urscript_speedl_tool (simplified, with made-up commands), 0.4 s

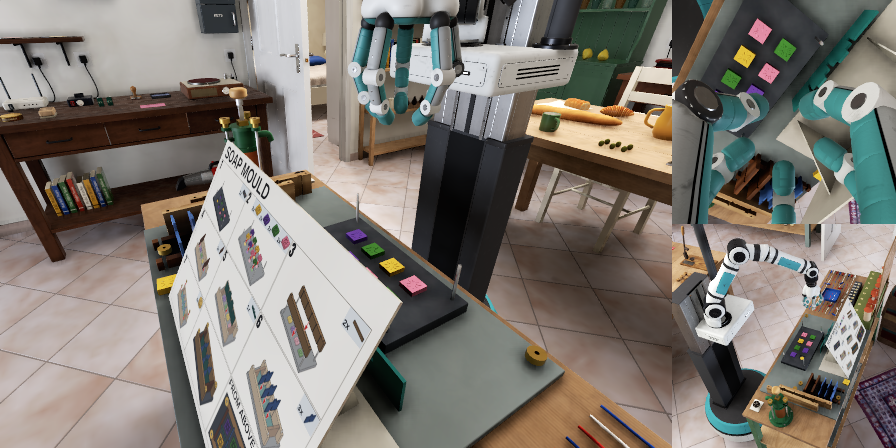R 80 94 429, 1 100 -1, -98 1 -20, 46, tips 0 -31 147, 30 -10 147, 19 25 146, -18 25 146, -29 -10 146. Base. Camera 441, 0 52 86, 100 0 0

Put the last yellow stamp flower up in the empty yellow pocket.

speedl(in_tool([0.000, 0.000, 0.000, 0.00, 0.00, 0.00]), a=5)
rq_move(92)
set_thumb([0.000, -0.090, 0.012])
set_index([0.128, -0.040, 0.001])
set_middle([0.054, 0.076, 0.012])
set_ring([-0.055, 0.076, 0.013])
set_little([-0.130, -0.041, 0.002])
set_base([0.000, 0.000, 0.000])
